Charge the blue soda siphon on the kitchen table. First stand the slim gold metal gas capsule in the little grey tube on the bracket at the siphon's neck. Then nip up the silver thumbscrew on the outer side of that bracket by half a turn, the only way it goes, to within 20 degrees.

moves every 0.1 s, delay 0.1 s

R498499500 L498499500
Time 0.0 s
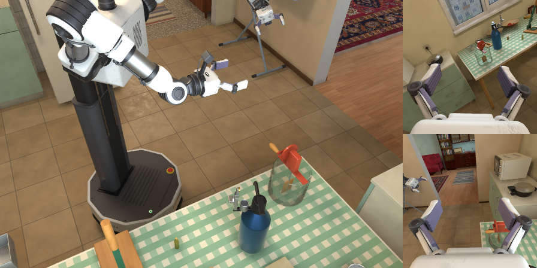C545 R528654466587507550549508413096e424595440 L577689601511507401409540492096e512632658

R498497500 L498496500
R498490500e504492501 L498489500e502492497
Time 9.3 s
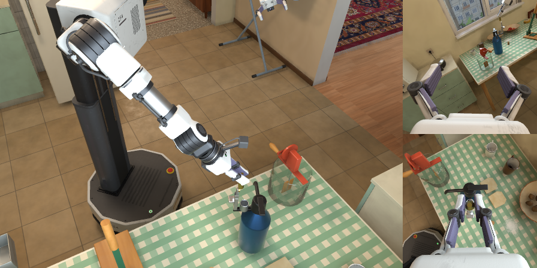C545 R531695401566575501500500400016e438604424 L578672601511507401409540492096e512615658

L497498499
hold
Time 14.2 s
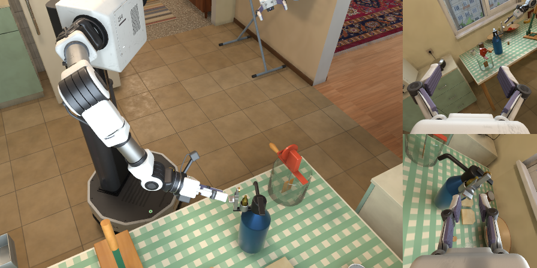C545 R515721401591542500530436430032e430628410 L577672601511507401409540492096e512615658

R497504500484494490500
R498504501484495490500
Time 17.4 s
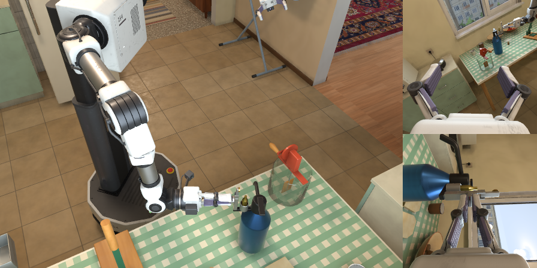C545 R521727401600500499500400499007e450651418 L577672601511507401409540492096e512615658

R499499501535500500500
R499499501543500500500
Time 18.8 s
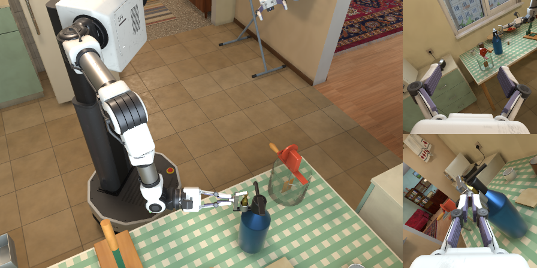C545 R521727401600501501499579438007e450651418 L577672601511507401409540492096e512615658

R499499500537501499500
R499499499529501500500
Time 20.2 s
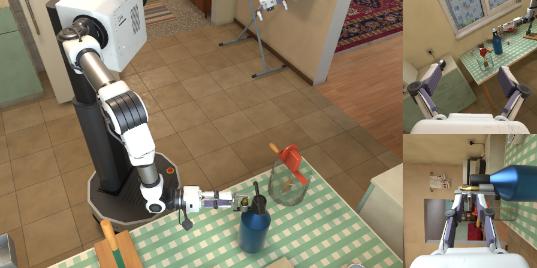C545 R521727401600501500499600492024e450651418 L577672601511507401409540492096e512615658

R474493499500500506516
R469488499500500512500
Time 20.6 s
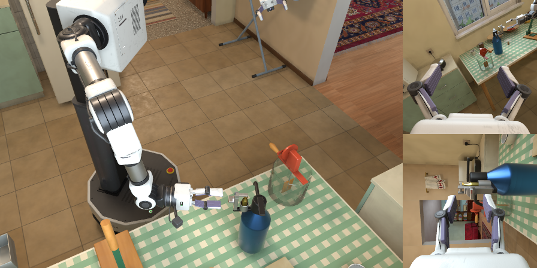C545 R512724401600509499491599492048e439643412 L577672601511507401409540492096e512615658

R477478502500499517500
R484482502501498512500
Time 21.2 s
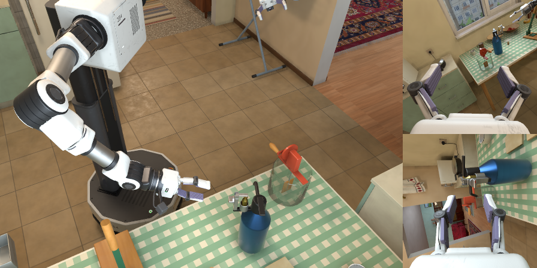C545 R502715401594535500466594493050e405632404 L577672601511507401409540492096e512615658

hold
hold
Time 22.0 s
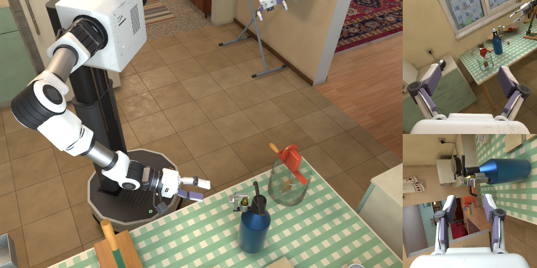C545 R502715401594535500465593492050e404632404 L577672601511507401409540492096e512615658

hold
hold
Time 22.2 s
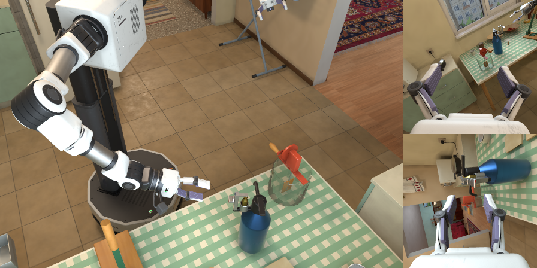C545 R502715401594535500465593492050e404632404 L577672601511507401409540492096e512615658

hold
hold
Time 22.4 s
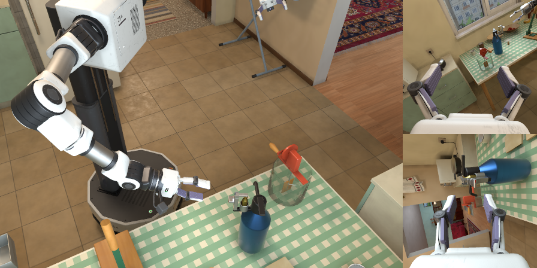C545 R502715401594535500465593492049e404632404 L577672601511507401409540492096e512615658

hold
hold
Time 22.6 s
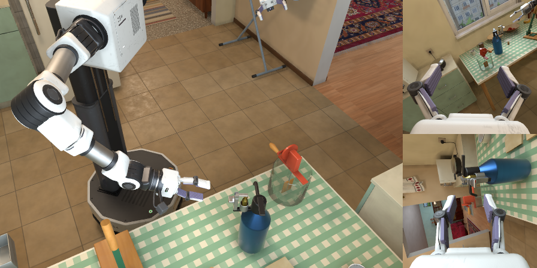C545 R502715401594535500465593492049e404632404 L577672601511507401409540492096e512615658

done
